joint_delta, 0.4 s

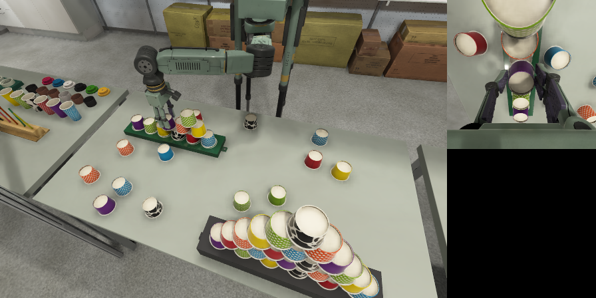R joints -19 106 85 85 -106 -96 23, 733 -238 935, 1 0 -100, 100 0 1, 51. Torso joints 607. Base. Camera 1234 217 1517, -57 -26 -78, -33 94 -7

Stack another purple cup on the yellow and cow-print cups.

R499497501502502502499511 B500500500
